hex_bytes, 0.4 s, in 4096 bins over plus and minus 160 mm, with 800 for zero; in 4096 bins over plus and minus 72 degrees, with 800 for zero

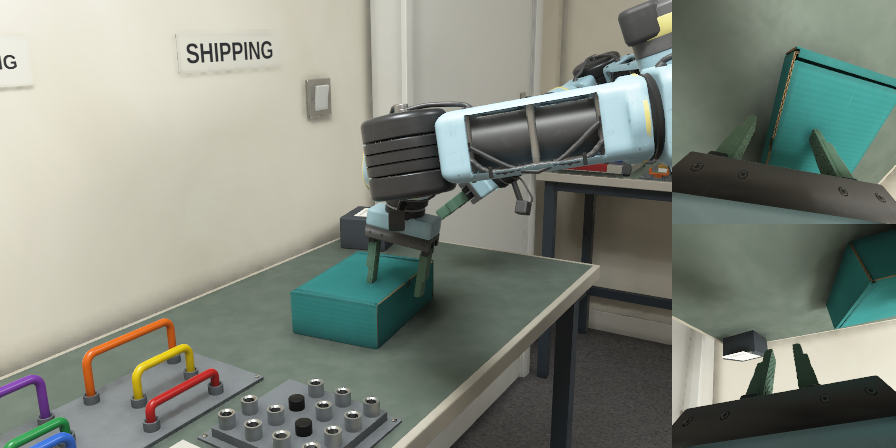R 205 325 1302, -67 64 37, -49 0 -87, 25. L 84 385 1066, -13 99 7, -88 -15 46, 74. Base. Camera 1265, -1 26 97, 100 4 0

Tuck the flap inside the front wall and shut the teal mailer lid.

78D7238628067E6704C5383C8016E0800800800543800800800
